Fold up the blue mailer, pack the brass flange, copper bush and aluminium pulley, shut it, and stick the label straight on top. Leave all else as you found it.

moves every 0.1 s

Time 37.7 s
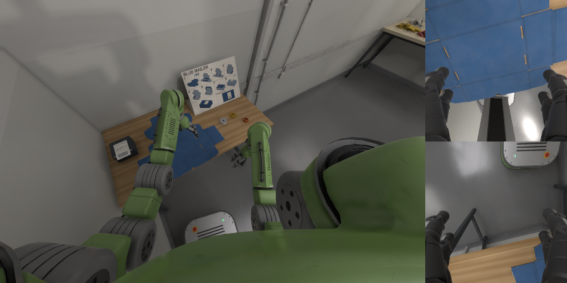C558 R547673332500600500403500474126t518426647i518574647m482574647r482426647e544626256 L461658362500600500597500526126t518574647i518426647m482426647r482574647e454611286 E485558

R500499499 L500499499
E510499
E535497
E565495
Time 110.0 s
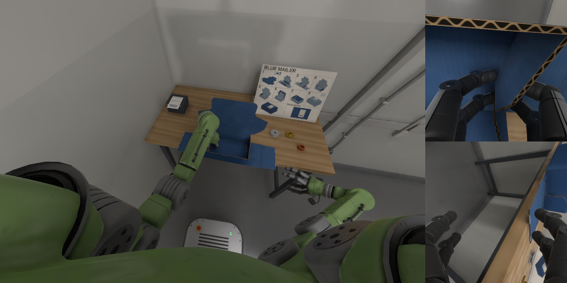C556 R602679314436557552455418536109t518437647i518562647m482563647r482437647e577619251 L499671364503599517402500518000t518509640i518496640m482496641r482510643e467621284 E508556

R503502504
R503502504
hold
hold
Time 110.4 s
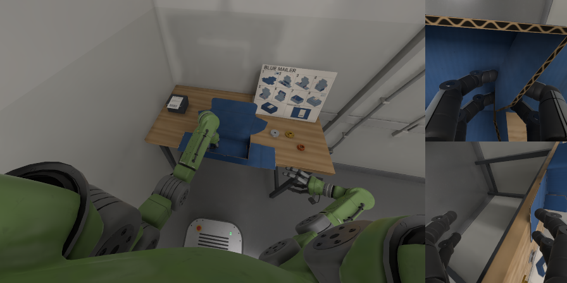C556 R603680314436557551455418536109t518437647i518562647m482563647r482437647e577619252 L499671364503599517402500518000t518509640i518496640m482496641r482510643e467621284 E508556

R497524505500499500500
R491544508
R484541511499499500500
R480525512499499499500
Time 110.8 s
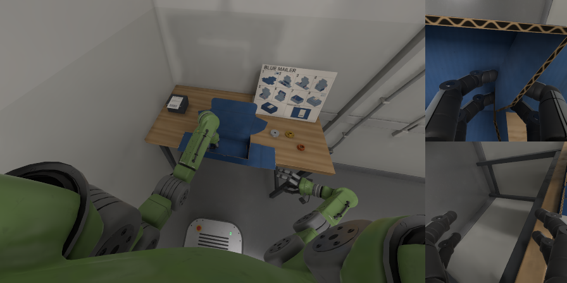C556 R597693318435557550455418535109t518437647i518562647m482563647r482437647e578623254 L499671364503599517402500518000t518509640i518496640m482496641r482510643e466621284 E508556

R470512514
R465503514
R476489510500498500500
R492475506500496500500t500502500i500499500m500497500r500502500
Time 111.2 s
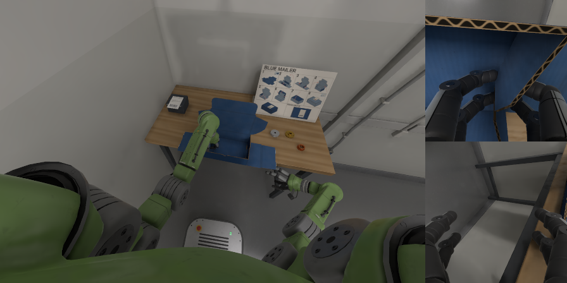C556 R587693322435558549454418535109t518437647i518562647m482563647r482437647e570625252 L499671364503599517402500518000t518509640i518496640m482496641r482510643e467621284 E508556

R500466505500493501500t500503501i500496501m500495501r500505501
R500461506501489502500t500511501i500484502m500484502r500516502
R498460508501487502500t500521501i500469501m500470501r500531501
R495460511500486502500t500532498i500454494m500455494r500546495
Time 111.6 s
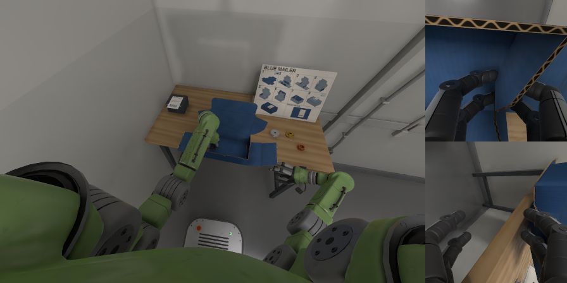C556 R585675324427557539449418526070t518454648i518540649m482539649r482459649e572619255 L499671364503599517402500518000t518509640i518496640m482496641r482510643e467621284 E508556

R490462514500485501500t500531495i500457489m500459489r500543489
R486463517500485501500t500483499i500514499m500516499r500487499
R483466520499488499500t500478501i500529503
R481469524499491497500t500502501i500512504m500515505r500488504
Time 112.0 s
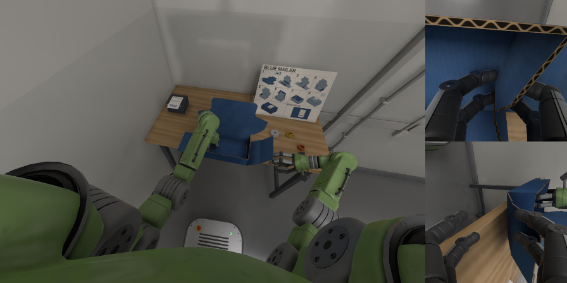C556 R578659330422558524444419517070t518452647i518538647m482538647r482462647e574610261 L499671364503599517402500518000t518509640i518496640m482496641r482510643e467621284 E508556

R479474526498493496500t500513499i500500499m500504500r500499500
R477477528498494496500t500506499i500501499m500501499r500499499
R472482527499497497500i500507499
R466485525499499497500m500505500
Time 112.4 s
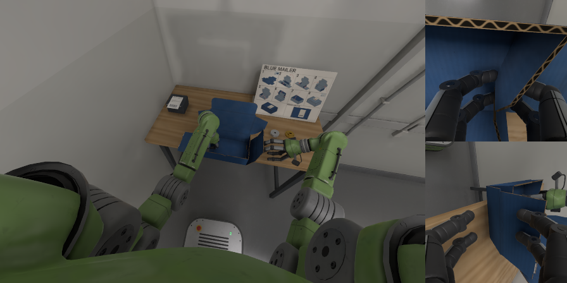C556 R567650340425563518439422515059t518462647i518537646m482538646r482462646e571605267 L499671364503599517402500518000t518509640i518496640m482496641r482510643e467621284 E508556

R464490523499500496500i500502500m500504500e485504503 Le496509489
R465492522499500496500t500501500m500502500r500501500
R469500517499500495500t500501500
R474506512499501493500t500503500i500497500m500498500r500503500
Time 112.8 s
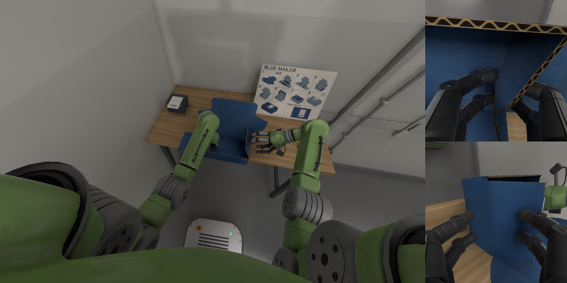C556 R553648348430569516433428516060t518462647i518538646m482539646r482462646e566606269 L499671364503599517402500518000t518509640i518496640m482496641r482510643e467621284 E508556

R480515508498501489500t500503500i500495500m500495500r500505500
R485518506497500485500t500511498i500485498m500484498r500516498
R492514503497500489500t500519496i500474494m500473494r500526494
Rt500498501i500501501m500501501r500497501
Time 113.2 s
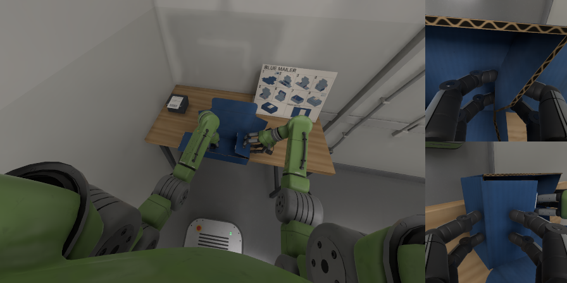C556 R548653349441580514422440518036t518473645i518526644m482526645r482474645e561608269 L499671364503599517402500518000t518509640i518496640m482496641r482510643e467621284 E508556

Ri500510503m500510503r500490502
R500502502500500500500t500488502i500518504m500517503r500487502
Rt500496500i500512501m500512501r500494500
Rr500499499
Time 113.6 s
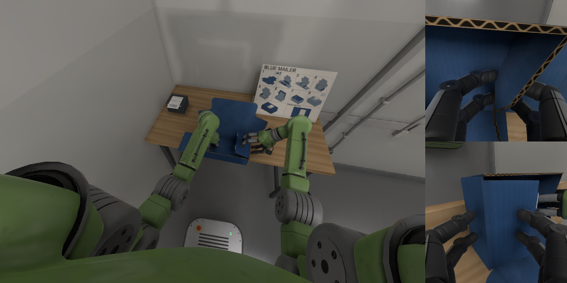C556 R548653349442580514422440518058t518464647i518538647m482538647r482464647e561608268 L499671364503599517402500518000t518509640i518496640m482496641r482510643e467621284 E508556

Rt500501500m500499500r500501500
Rt500501500m500496500
R501503502499500499500t500503500i500499500m500497500r500502501
R500506502498500493500t500504500i500496500m500495500r500504500
